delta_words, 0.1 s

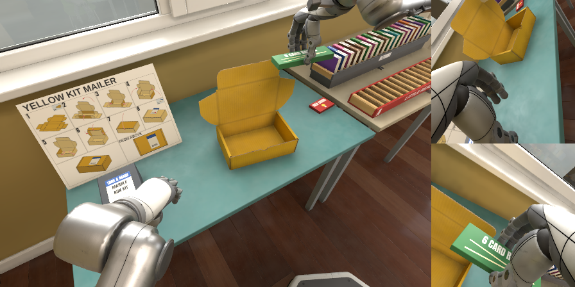R 208 312 587, 0 100 0, -26 0 96, 42, tips 13 19 134, 25 78 135, 7 78 135, -11 78 131. L -155 497 236, -17 97 17, -45 8 -89, 55, tips 13 -15 134, 24 -86 135, 6 -86 135, -11 -86 131. Base. Camera 649, -5 75 66, 100 7 0

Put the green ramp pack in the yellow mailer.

R left 6 down 13 near 3 tipaway 0 close 15t499517497i499490498m500494499r500498500 L near 1 tipaway 0 open 1t500500500i500500500m500500500 B500500500
